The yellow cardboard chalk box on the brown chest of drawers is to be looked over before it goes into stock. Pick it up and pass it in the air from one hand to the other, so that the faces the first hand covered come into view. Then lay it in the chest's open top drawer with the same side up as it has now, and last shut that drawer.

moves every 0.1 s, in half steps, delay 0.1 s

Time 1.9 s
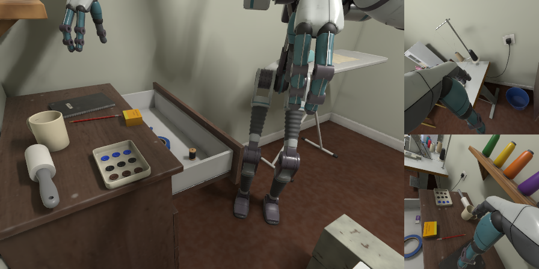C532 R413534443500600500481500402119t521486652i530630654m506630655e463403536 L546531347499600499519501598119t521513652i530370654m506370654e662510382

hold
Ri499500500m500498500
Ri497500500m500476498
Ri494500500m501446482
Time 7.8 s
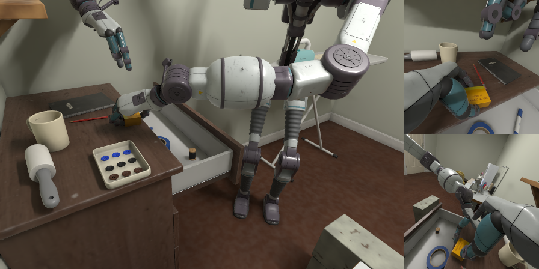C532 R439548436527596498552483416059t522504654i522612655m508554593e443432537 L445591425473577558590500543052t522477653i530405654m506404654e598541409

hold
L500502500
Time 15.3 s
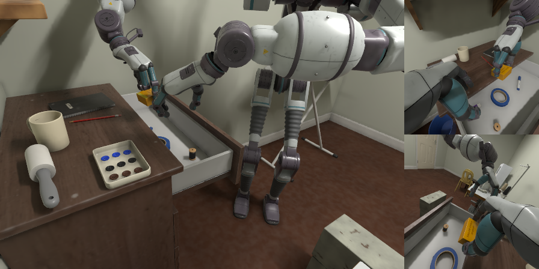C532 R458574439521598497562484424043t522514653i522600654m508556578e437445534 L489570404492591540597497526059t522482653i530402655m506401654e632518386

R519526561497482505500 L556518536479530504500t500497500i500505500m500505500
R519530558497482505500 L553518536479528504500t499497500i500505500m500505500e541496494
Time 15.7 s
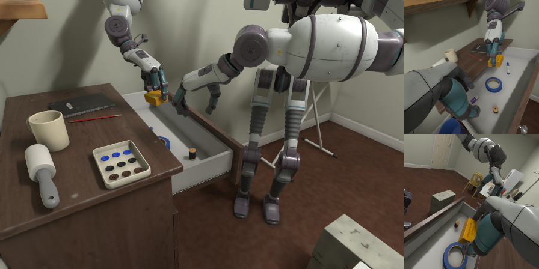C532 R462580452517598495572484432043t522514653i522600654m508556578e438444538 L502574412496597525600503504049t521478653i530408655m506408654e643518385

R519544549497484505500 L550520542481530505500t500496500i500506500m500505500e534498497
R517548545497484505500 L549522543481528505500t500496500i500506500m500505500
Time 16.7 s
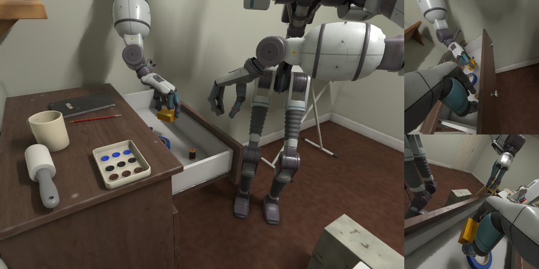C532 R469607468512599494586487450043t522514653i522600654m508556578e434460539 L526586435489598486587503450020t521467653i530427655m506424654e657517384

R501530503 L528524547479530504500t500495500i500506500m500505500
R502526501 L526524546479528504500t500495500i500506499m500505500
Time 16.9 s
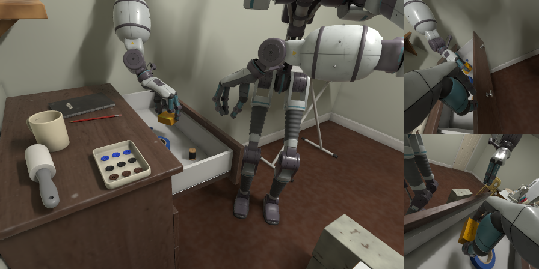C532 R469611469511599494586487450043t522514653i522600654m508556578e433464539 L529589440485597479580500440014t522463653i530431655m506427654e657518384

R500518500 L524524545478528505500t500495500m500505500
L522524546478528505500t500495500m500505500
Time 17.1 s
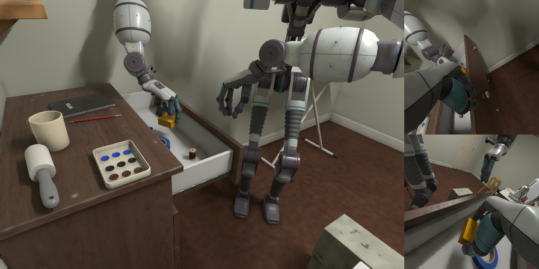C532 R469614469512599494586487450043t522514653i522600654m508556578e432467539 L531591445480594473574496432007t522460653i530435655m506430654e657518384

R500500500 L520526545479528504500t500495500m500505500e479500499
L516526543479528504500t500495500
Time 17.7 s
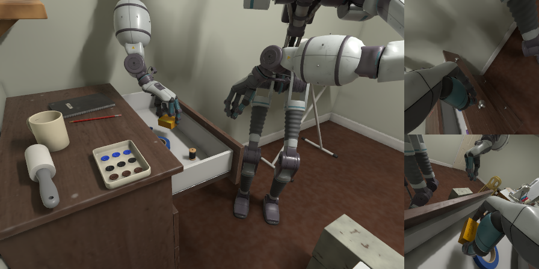C532 R469614469511599494586487450043t522514653i522600654m508556578e432468539 L536599458464584459549480415000t522452654i530435654m506436654e651521385

Rt501512499 L502528532478528505500t500494498i500505499m500502499
L500528528476528504500t500497498i500504499m500501499e466512505
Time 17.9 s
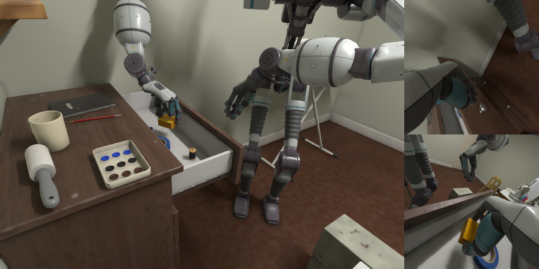C532 R469614469511599494586487450043t522514653i522600654m508556578e432468539 L536602461458579457541474412000t522451653i530435655m506436654e647522386

L494526525477528503500t500497499i500503499e473524510
L492526521479528504500e485536514
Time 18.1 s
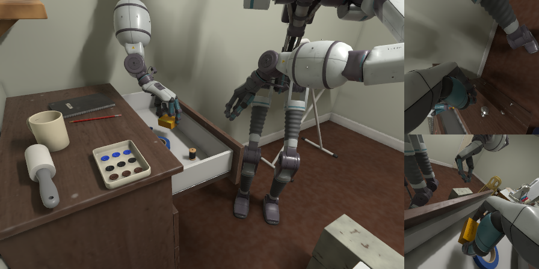C532 R469614469511599494586487450043t522514653i522600654m508556578e432468539 L535605464451574454532466411000t521451653i530436655m506437654e643523386

L490528517478528505500e488540516
L485528514478528505500e490540517
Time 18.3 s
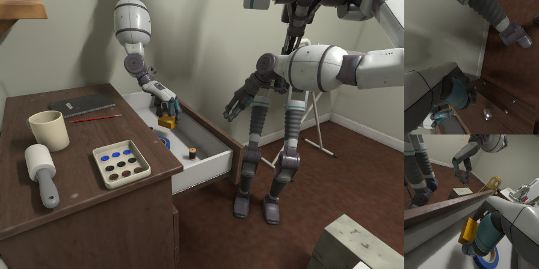C532 R469614469511599494586487450043t522514653i522600654m508556578e432468539 L534608466445570454523460411000t521451653i530436655m506437654e642527388

L480526509479528504500e490536517
L478526505481526505500e491534515
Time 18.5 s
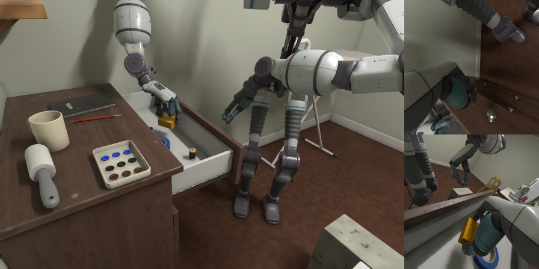C532 R469614469511599494586487450043t522514653i522600654m508556578e432468539 L532611467439565455514452413000t521451653i530436655m506437654e640532390

L471528501486520503500e493542519
L458532496e485538521
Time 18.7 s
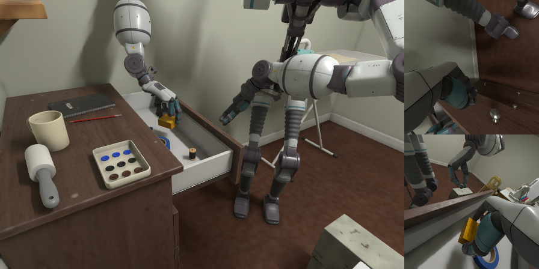C532 R469614469511599494586487450043t522514653i522600654m508556578e432468539 L529613468433561456507447416000t521451653i530436655m506437654e639535392

L452532490497502501500
L459524487
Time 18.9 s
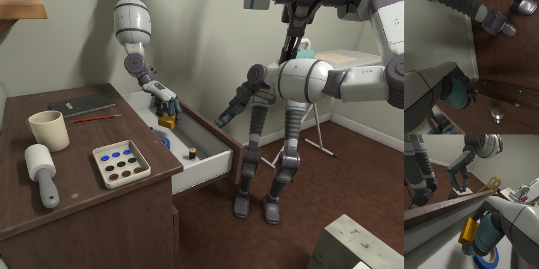C532 R469614469511599494586487450043t522514653i522600654m508556578e432468539 L524617467432560457505445416000t521451653i530436655m506437654e638540394

L473516491
hold
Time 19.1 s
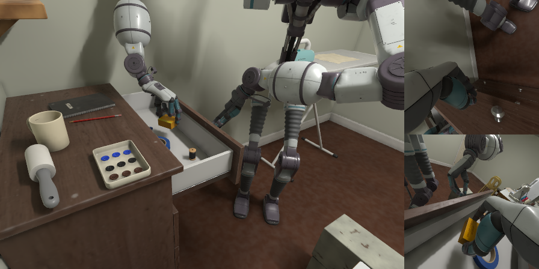C532 R469614469511599494586487450043t522514653i522600654m508556578e432468539 L519619466432559456505445417000t521451653i530436655m506437654e635541395

hold
hold
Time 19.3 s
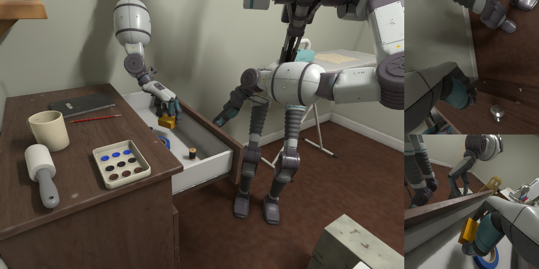C532 R469614469511599494586487450043t522514653i522600654m508556578e432468539 L519620465432559457505445417000t521451653i530436655m506437654e634541395

hold
R499520502498500503500
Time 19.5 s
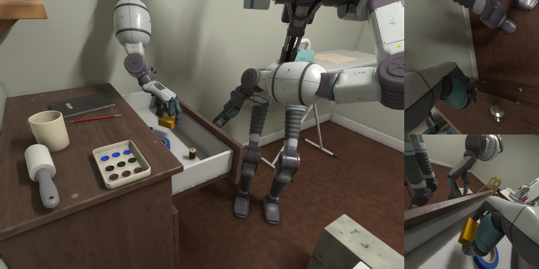C532 R469614469511599494586487450043t522514653i522600654m508556578e432468539 L519620465432559457505445417000t521451653i530436655m506437654e634541395

R500540504495500504500
R501548505495502504500
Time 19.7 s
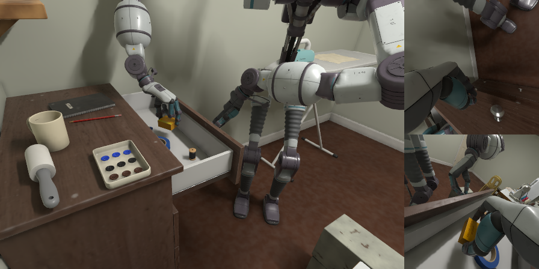C532 R469617469510599493586488450043t522514653i522600654m508556578e432469539 L519620465432559457505445417000t521451653i530436655m506437654e634541395

R500546504495502504500
R500540504
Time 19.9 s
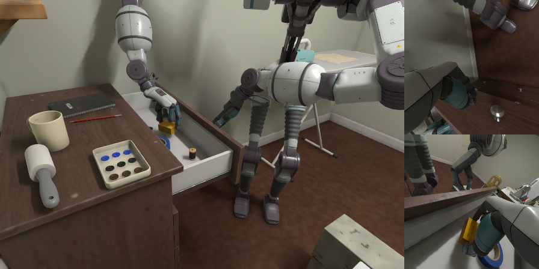C532 R469623470508599491585488449043t522514653i522600654m508556578e431473539 L519620465432559457505445417000t521451653i530436655m506437654e634541395

R501534503
R500526500
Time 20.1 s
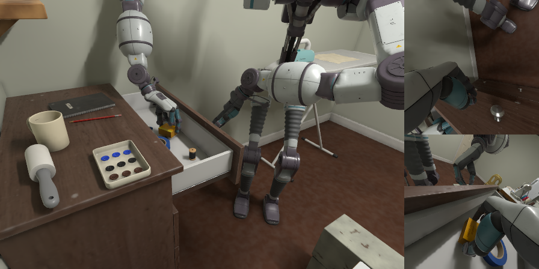C532 R469627470508599490586488450043t522514653i522600654m508556578e431477539 L519620465432559457505445417000t521451653i530436655m506437654e634541395

R500518500t501509500i500492500
R500508500t500503500i500497500
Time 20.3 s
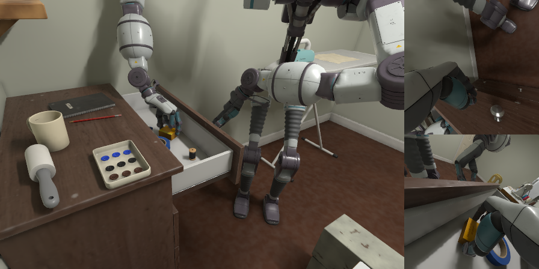C532 R469630470508599490586488450043t522514653i522600654m508556578e431481539 L519620465432559457505445417000t521451653i530436655m506437654e634541395

Rt500499500i501500500
Ri501500500
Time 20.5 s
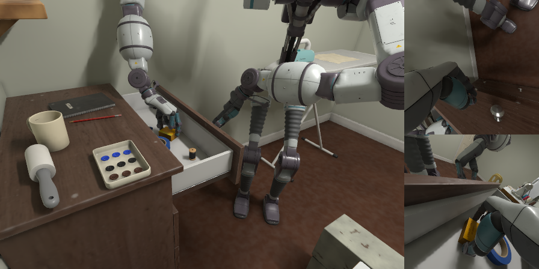C532 R469630470508599490586488450044t522514653i521601654m508556578e431482539 L519620465432559457505445417000t521451653i530436655m506437654e634541395

Rt500499500i500501500
Rt500499500
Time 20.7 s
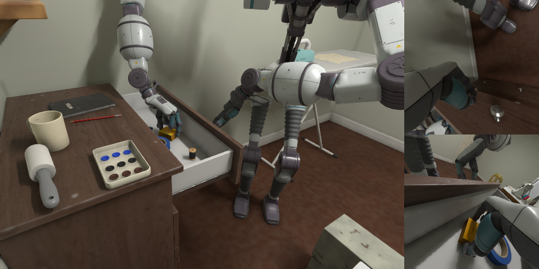C532 R469630470508599490586488450046t522512653i522602654m508556578e431481539 L519620465432559457505445417000t521451653i530436655m506437654e634541395

Rt500497500i500503500
Rt500494500i500507500m500499504
Rt500493500i500508500m500498508
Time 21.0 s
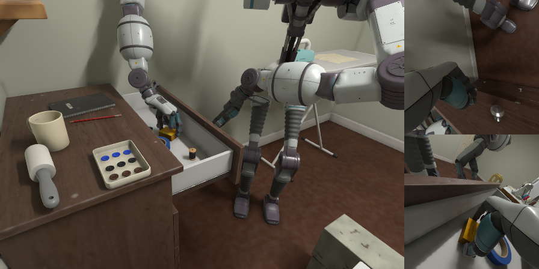C532 R469630470508599490586488450048t522511653i522603654m508556578e431481539 L519620465432559457505445417000t521451653i530436655m506437654e634541395

Rm500498509
Rt500498500m500500509
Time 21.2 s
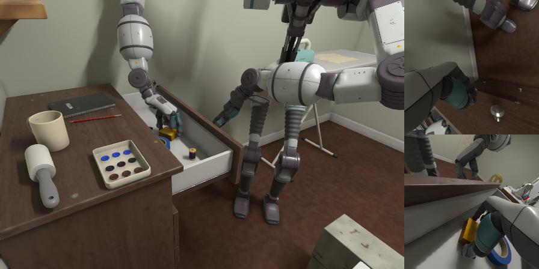C532 R469630470508599490586488450054t522507653i522608655m508555582e431481539 L519620465432559457505445417000t521451653i530436655m506437654e634541395

hold
Rm500501504
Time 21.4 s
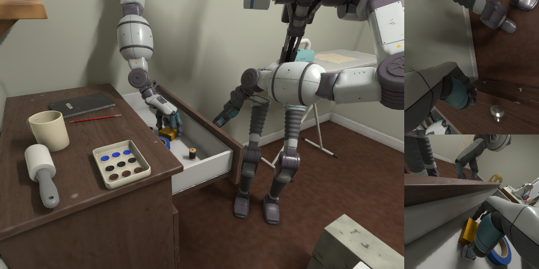C532 R469630470508599490586488450057t522505653i522610655m508554588e431481539 L519620465432559457505445417000t521451653i530436655m506437654e634541395

Rm500500502
Lt500497499i500502499
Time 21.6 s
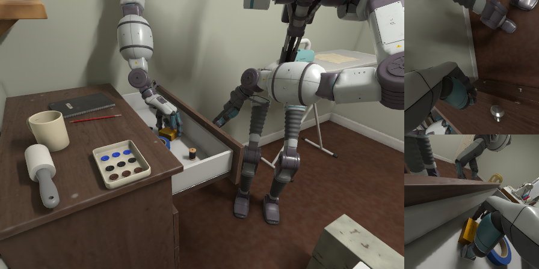C532 R469630470508599490586488450057t522505653i522610655m508555592e431481539 L519620465432559457505445417000t521451653i530436655m506437654e634541395

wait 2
R500482500
R500462500
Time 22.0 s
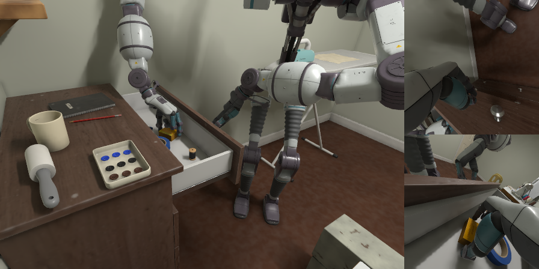C532 R469630470508599490586488450057t522505653i522610655m508554593e431481539 L519620465432559457505445417000t521451653i530436654m506437654e634541395

R498444499
R497432498
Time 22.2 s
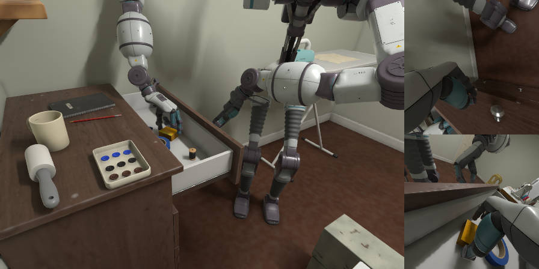C532 R469626470508599490586488450057t522505653i522610655m508554593e431477539 L519620465432559457505445417000t521451653i530436654m506437654e634541395

R493420496e512426512
R493412496t500499500i500501500e516420516
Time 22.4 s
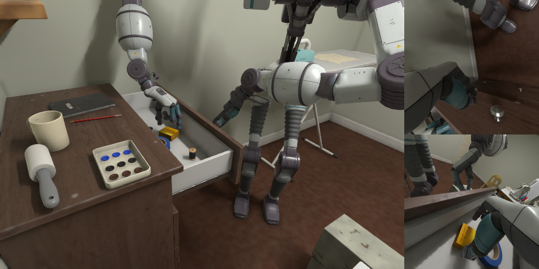C532 R469619470507599490586489450057t522505653i522610655m508554593e432470539 L519620465432559457505445417000t521451653i530436654m506437654e634541395

R491406495t500496500i500505500
R489406491t500493500i500508500
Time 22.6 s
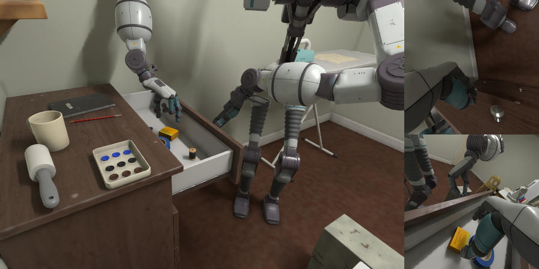C532 R468609469507599490586489450057t522505653i522611655m508554593e434462541 L519620465432559457505445417000t521451653i530436654m506437654e634541395

R490416494
R490424494
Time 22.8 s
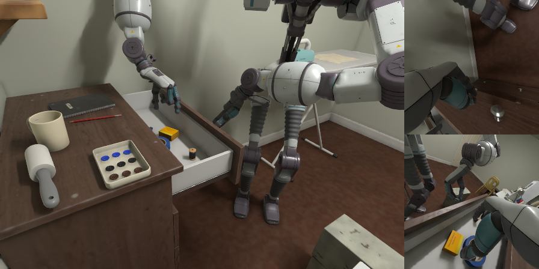C532 R467599469507599490586489449063t522501653i522615655m508554593e436452542 L519620466432559457505445417000t521451653i530436654m506437654e634541395

R490434494
R494446494
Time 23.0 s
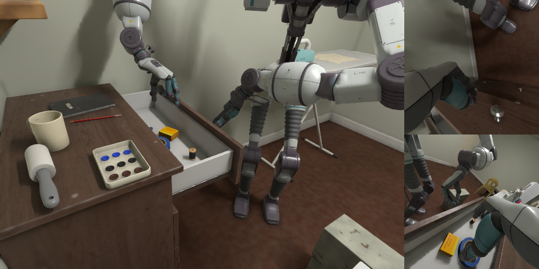C532 R466590468507599490586489450068t522498653i522618655m508554593e439445543 L519620465432559457505445417000t521451653i530436654m506437654e634541395

R497470498
hold
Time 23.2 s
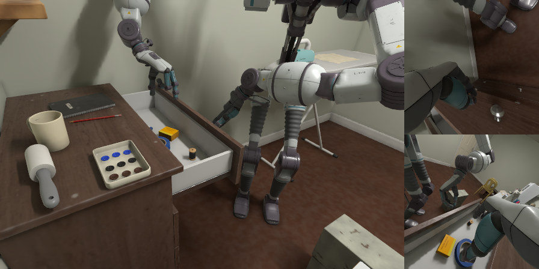C532 R465584467507599490586489450068t522498653i522618655m508554593e441439543 L519620465432559457505445417000t521451653i530436654m506437654e634541395

hold
hold
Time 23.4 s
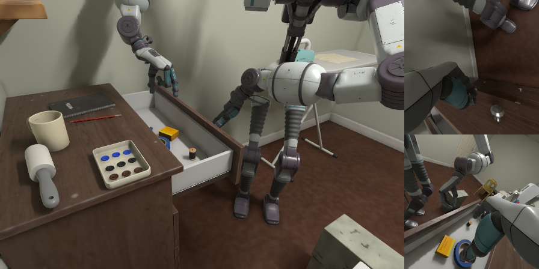C532 R465583467508599490586488450068t522498653i522618655m508554593e441438543 L519620466432559457505445417000t521451653i530436654m506437654e634541395

R500500500
hold
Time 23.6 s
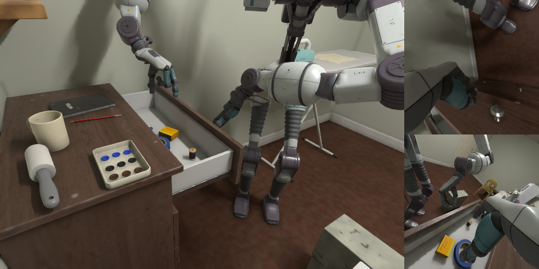C532 R465583467508599490586488450068t522498653i522618655m508554593e441439543 L519620465432559457505445417000t521451653i530436654m506437654e634541395

L491500495
L474500485
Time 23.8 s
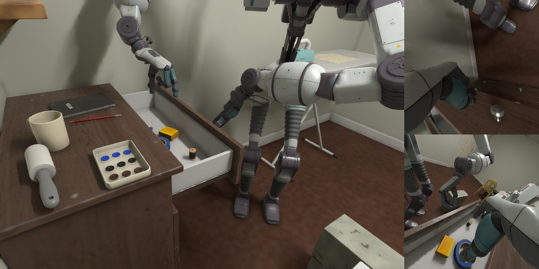C532 R465583467508599490586488450068t522498653i522618655m508554593e441438543 L519620465432559457505445417000t521451653i530436654m506437654e634541395

L465500477
L465500477
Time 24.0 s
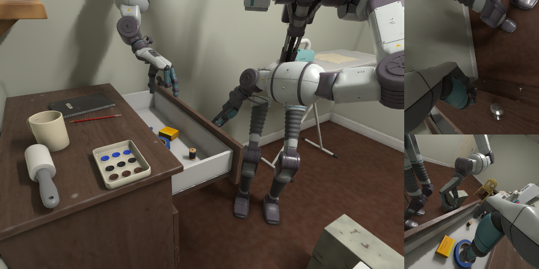C532 R465583467508599490586488450068t522498653i522618655m508554593e441438543 L516620463432559457505445417000t521451653i530436654m506437654e631539395

L471500478
L477498484
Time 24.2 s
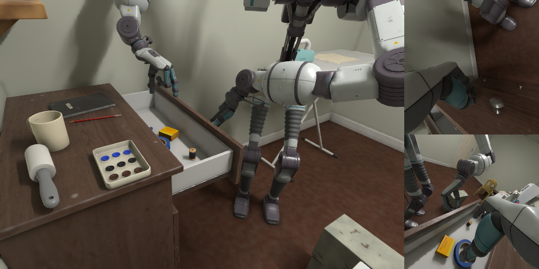C532 R465583467508599490586488450068t522498653i522618655m508554593e441438543 L512620461432559457505445417000t521451653i530436654m506437654e629537394

L472498481t501492498i500506498m500501500
L456500471t502481493i499514494m500506498
